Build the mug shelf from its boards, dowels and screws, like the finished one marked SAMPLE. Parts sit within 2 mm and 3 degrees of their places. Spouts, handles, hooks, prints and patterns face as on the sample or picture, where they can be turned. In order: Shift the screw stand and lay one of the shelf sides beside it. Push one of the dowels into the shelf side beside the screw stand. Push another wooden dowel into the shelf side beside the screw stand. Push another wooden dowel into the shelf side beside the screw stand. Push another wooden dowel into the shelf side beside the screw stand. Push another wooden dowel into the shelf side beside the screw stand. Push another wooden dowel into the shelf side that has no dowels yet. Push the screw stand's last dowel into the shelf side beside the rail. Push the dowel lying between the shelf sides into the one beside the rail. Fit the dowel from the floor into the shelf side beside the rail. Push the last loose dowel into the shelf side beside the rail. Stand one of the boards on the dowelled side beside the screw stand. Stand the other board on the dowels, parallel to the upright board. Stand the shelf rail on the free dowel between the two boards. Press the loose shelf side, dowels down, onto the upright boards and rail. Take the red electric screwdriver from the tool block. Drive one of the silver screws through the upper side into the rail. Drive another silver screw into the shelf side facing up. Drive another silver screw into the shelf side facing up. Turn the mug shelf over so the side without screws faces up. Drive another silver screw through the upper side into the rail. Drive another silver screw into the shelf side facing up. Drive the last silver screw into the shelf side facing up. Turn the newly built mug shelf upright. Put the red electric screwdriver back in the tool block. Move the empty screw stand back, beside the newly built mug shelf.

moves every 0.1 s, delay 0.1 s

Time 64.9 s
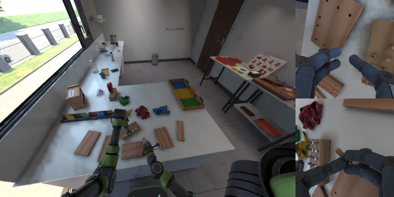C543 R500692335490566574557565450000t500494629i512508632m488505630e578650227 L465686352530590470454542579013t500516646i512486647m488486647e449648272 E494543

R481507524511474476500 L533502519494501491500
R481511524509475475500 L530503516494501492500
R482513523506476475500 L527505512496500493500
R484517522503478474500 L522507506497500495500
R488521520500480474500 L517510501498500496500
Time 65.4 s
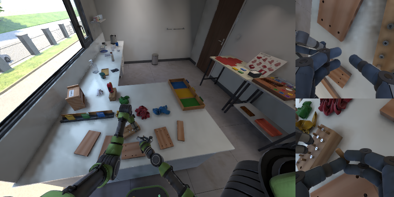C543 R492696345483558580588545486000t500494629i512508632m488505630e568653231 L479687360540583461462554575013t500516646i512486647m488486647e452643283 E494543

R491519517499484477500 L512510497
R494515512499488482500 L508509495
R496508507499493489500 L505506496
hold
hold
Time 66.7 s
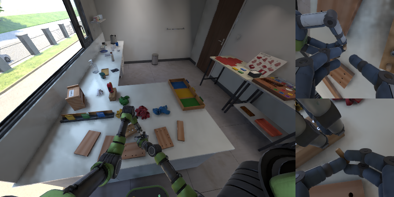C543 R488703352485564575599515508000t500494629i512508632m488505630e560655240 L484691359543581459463557574013t500516646i512486647m488486647e453642284 E494543

L502503496500501502500
L503507494501502504500
L505509493501503505500
L505509493
L505508494
L504509494
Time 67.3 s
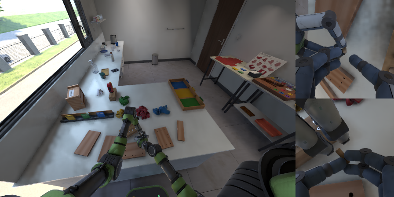C543 R488703352484564575599515508000t500494629i512508632m488505630e560655240 L485693358538583459463555575013t500516646i512486647m488486647e454643283 E494543

L503508495
L503508495
hold
Li500499500
L501501498i500499500
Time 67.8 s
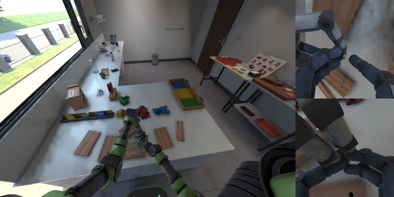C543 R488703352485564575599515508000t500493629i512508632m488505630e560655240 L487697356538583459463554575013t500516646i512486647m488486647e455643281 E494543

hold
hold
Lt500495500i500504501m500503500
Lm500501500
Lt500495500i500504500
Lt500495500i500506500
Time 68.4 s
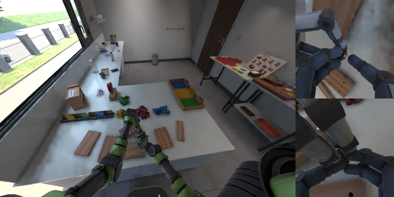C543 R488703352484564575599515508000t500493629i512508632m488505630e560655240 L487697356538583459463555575008t500513646i512488647m488487647e455643281 E494543

Lt500495500i500506500
Lt500495500i500506500
Ri500494496 Lt500499499i500502499m500502499
Lt500496498i500505498m500505498
Rt500503498 Lt500495497i500506497m500506498
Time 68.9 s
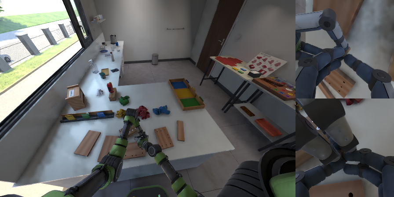C543 R488703353485564575599515508000t500492630i512507631m488505630e560655240 L487697356538583459463555575001t500507646i512491647m488487647e455643281 E494543

hold
Rt500504498
Ri500496498 Lt500498499
Rm500499499
R502500499 L503503498
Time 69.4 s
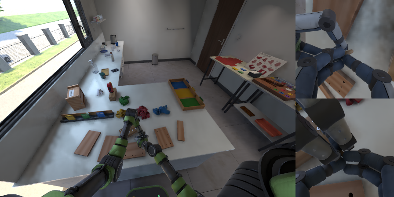C543 R488703353485564575599515508000t500493630i512506630m488505630e560655240 L487697356538583459463554575000t500505644i512492646m488493645e455643281 E494543

R506502500t500503498i500497500 L506504499t500497499
R511505501 L511505500
R515507503 L516507502
R519509503m500498500 L520509502
R522510504 L522510503
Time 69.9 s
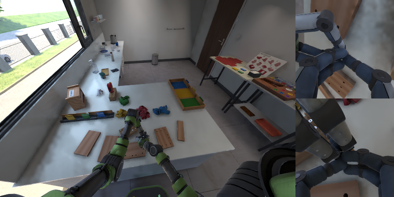C543 R491704353484564575599515508000t500495629i512504630m488504629e561655239 L490698357538583459463554575000t500505644i512495645m488493645e456643282 E494543

R523511504 L523510503
R523511505t500503498 L523510503
R522511504 L522510503
R520509504 L521509503i500501500
R516508503500500500500 L516507502
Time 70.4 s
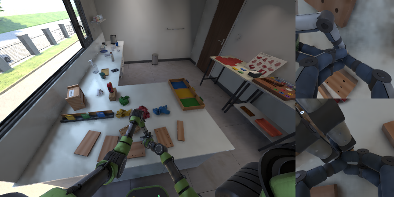C543 R500709355484564575599515508000t500495629i512504630m488504630e560654237 L499703359538583459463554575000t500505644i512495645m488493645e460640286 E494543

R511506502 L512506500
R506503501 L507503499
hold
hold
hold
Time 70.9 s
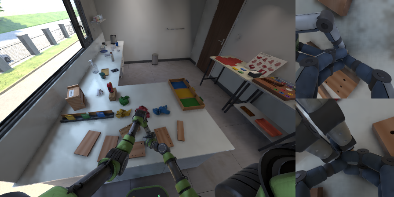C543 R504711356484564576598515508000t500495629i512504630m488504630e559654237 L503705360538583459463554575000t500505644i512495645m488493645e462638287 E494543

hold
Rt500499499i500502500m500502500 Lt500501500i500499500m500498501
Rt500492500i500508501m500508501 Lt500506501i500494501m500495501
Rt500487501i500512501m500512501 Lt500510501i500491501m500493501
Rt500487501i500513501m500511501 Lt500509501i500490502m500492502
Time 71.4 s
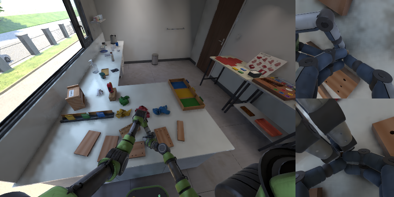C543 R505711356484564576599515508000t500492628i512507629m488508630e559654237 L504705360538583459463554575000t500508645i512495645m488492645e462638288 E494543

Rt500489501i500511501 Li500489503m500492502
Rt500492501i500508501 Li500489503m500494502
Rt500497500 Li500494501m500495501
Rt500501500 Li500499500
Rt500503500i500499500 Li500502499m500499500
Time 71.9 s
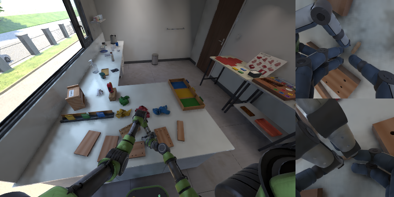C543 R504711356484564576599515508022t500479630i512520631m488517631e559654237 L504705359538583459463554575015t500515645i512483647m488483647e462639287 E494543

Ri500497500 Lm500502499
hold
Li500501500m500503500
Li500501500
Ri500499500 Lm500501500
L498495501
L495489505
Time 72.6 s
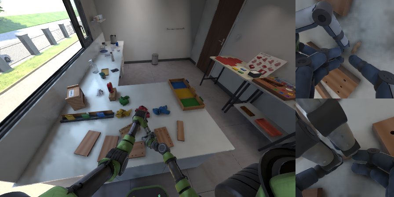C543 R504711356484564575599515508018t500482630i512518631m488517631e559654237 L504705359538583459463554575013t500515645i512485646m488485647e462639287 E494543

L488479509
L479470512
R500498499499498499500 L466466510
R500497500497494496500 L452467505
R500494501493488492500 L441471499
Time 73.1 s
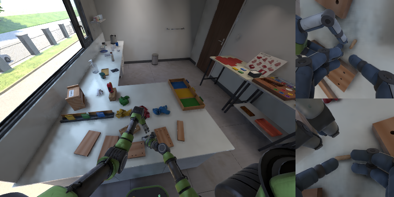C543 R504711356484564575599515508018t500482630i512517631m488517631e559654237 L498697363538583459463554575013t500515645i512485646m488486646e460638289 E494543

R500491502489481487500 L435474496
R501488502486477483500 L435476496
R502488502484474481500 L437477496
R503489503484474481500 L445480496
R502492503483473481500 L457483496
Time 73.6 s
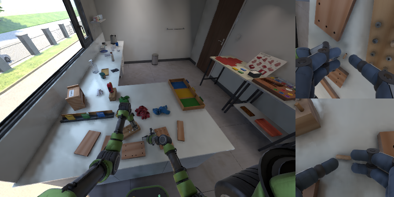C543 R504708356479577560595501532018t500482630i512517631m488517631e556655246 L473686363538583459463554575013t500515645i512485646m488486646e450641287 E494543

R502496503483473481500 L472488497
R501500503483473480500
R500503503483473481500 L495497499
R500505503483473481500
R500504502485475483500
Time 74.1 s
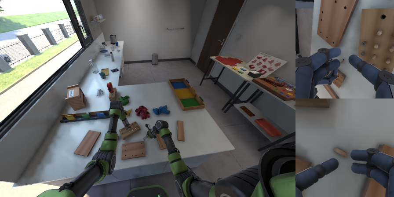C543 R505707357484593533574489567018t500482630i512517631m488517631e550653267 L461681362538583459463554575013t500515645i512485646m488486646e446641286 E494543

R500503501488480486500 L500500499
R500502500491486490500
R500501499
hold
hold
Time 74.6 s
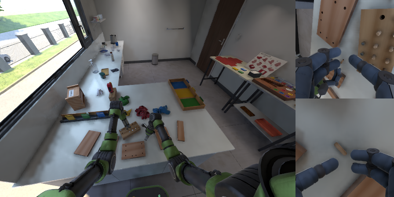C543 R506709357496599514551490585018t500482630i512517631m488517631e544647282 L461682362538583459463554575013t500515645i512485646m488486646e446641286 E494543

hold
hold
L500499499
hold
R501500499
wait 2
R500503500497498499500
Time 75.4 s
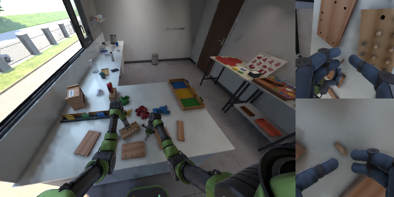C543 R506709357497599513551490586018t500482630i512517631m488517631e544647283 L461681362538583459463554575013t500515645i512485646m488486646e446641286 E494543

R500507500494496498500
R500510501491494497500
R500512501490494497500
R501511500492495497500
R501510499
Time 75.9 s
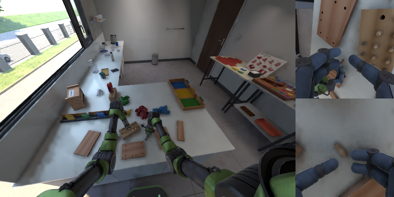C543 R506713358499600503545498589018t500482630i512517631m488517631e542644289 L461682362538583459463554575013t500515645i512485646m488486646e446641286 E494543

R501506498
hold
hold
hold
hold
hold
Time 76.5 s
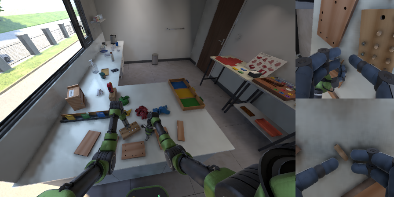C543 R506715358500600501543499590018t500482630i512517631m488517631e541642292 L461681362538583459463554575013t500515645i512485646m488486646e446641286 E494543

R500500499
hold
R500501499
hold
R500501499
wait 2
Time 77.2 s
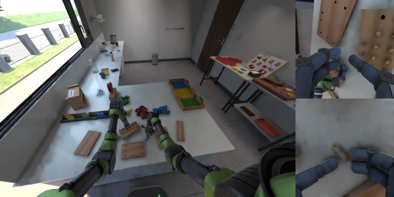C543 R506716358500600501543499590018t500482629i512517631m488517631e541642292 L461681362538583459463554575013t500515645i512485646m488486646e446641286 E494543

R501500499t500504500i500495500m500496500
Rt500505500m500495500
Rt500505500i500495500m500495500
Rt500505500i500494500m500495500
Rt500505500i500495500m500495500
Rt500505501i500495500m500495500
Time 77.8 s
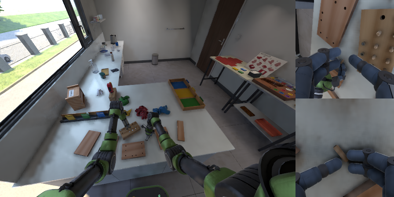C543 R506716358500600501543499590005t500488629i512511631m488511631e541642292 L461681362538583459463554575013t500515645i512485646m488486646e446641286 E494543

Rt500505501i500494500m500495500
R500500499t500502500i500498499m500498499
Rt500501498i500498498
Rt500502497i500497497m500499498
hold
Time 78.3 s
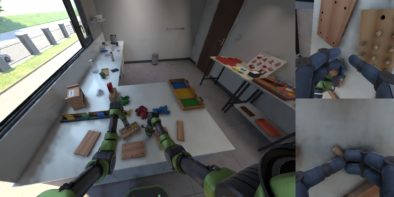C543 R506716358500600501544499590000t500492629i512508631m488506630e541642293 L461681362538583459463554575013t500515645i512485646m488486646e446641286 E494543

Rt500503499i500496498m500498499
Rt500502500
hold
R500500499
hold
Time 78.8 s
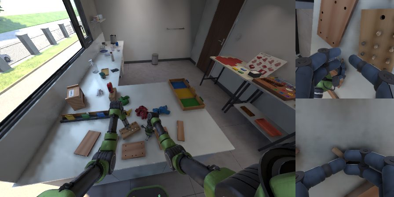C543 R506716358500600501543499590000t500493628i512508631m488505629e541642292 L461681362538583459463554575013t500515645i512485646m488486646e446641286 E494543

hold
hold
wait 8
R500497499
R501493499
R501489499502502501500
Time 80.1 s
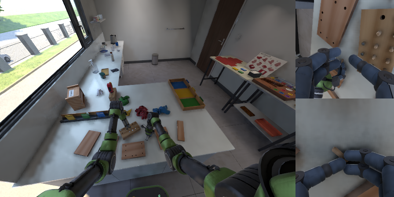C543 R506716358500600501544499590000t500493628i512508631m488505629e540642293 L461681362538583459463554575013t500515645i512485646m488486646e446641286 E494543

R501487499504503502500t500501500i500495497
R500487498506504502500
R500488498506503502500
R500491498
hold
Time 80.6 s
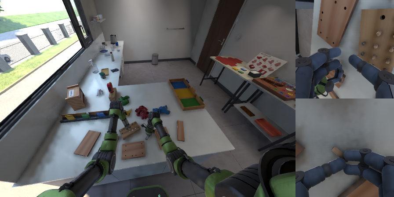C543 R506711358498600507547495588000t500493629i512508631m488505629e542645288 L461681362538583459463554575013t500515645i512485646m488486646e446641286 E494543

hold
hold
R500499499502501502500 L503495498500497499500
R500498498505502504500 L506490497499493497500
R500497497509504508500 L512484494498486494500
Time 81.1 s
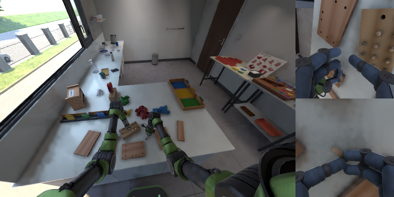C543 R506710357497600509548494588000t500493629i512508631m488505629e543646286 L461681362539583459462555575013t500515645i512485646m488486646e446641286 E494543

R500496496512505511500 L517481493498479491500
R500495496515506514500 L522483491497473489500
R499494496517506516500 L525488490497470488500
R499494496518506517500 L527497489496469487500
R498494496518506518500 L527506489496468486500
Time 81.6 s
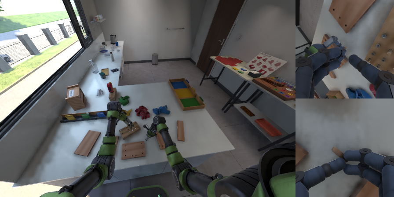C543 R505709357481594528556487582000t500493629i512508631m488505629e548651274 L469675359561575473448563558013t500515645i512485646m488486646e445644282 E494543

R499495496518507518500 L527517489496468486500
R498495496518507517500 L527526489496468486500
R499495496518507517500 L527536489496469487500
R498495496518507517500 L526541490497471488500
R498496496517506517500 L525540493498477490500
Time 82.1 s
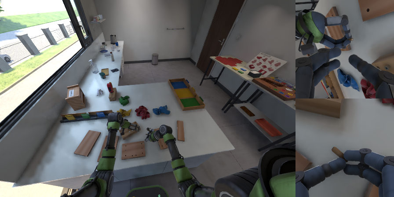C543 R504706357464577552567482572000t500493629i512508631m488505629e554655257 L481684356580560502442576528013t500515645i512485646m488486646e446650267 E494543

R498496497516506515500 L525534496499485493500
R499497497513505512500 L523525499499492496500
R499498498509504509500 L520517501
R500499499506502505500 L513510501
hold
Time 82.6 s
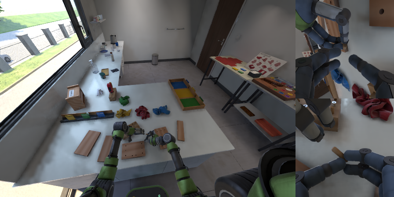C543 R503705356456558569575483563000t500493629i512508631m488505629e556655246 L491696356583554515444582516013t500515645i512485646m488486646e447653258 E494543

hold
hold
hold
L503501499499498500500
L507504499498496500500
Rt500501500i500494496 L510505499497496500500
